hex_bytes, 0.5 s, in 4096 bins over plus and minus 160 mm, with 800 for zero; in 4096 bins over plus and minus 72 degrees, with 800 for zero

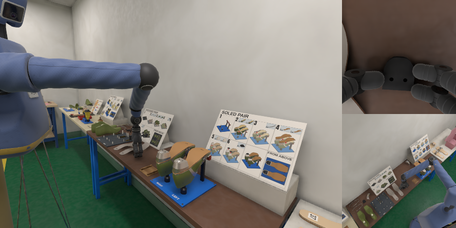R -232 530 1130, 1 100 0, 39 0 -92, 37, tips 0 -31 159, 15 27 160, -15 28 160. Base. Camera 537, 1 19 98, 100 -3 0

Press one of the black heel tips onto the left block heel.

8829E349882C87A911DAE8008297F58007D67EE8007F07F5800800800
